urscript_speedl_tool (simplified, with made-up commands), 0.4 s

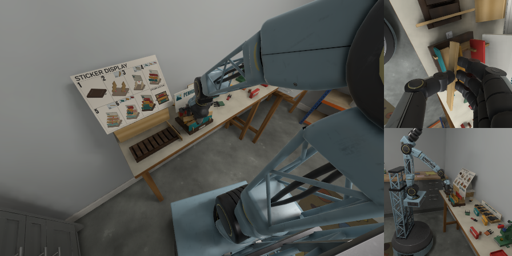R 19 514 548, -13 91 39, -28 -41 86, 0, tips 0 2 169, 30 25 179, 0 26 179, -30 26 179. Base. Camera 1507, 0 74 67, 100 0 0

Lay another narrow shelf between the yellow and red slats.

speedl(in_tool([-0.036, 0.112, 0.024, -0.05, 0.28, -0.57]), a=5)
rq_move(255)
set_thumb([0.000, 0.000, 0.000])
set_index([0.000, 0.000, 0.000])
set_middle([0.000, 0.000, 0.000])
set_ring([0.000, 0.000, 0.000])
set_base([0.000, 0.000, 0.000])
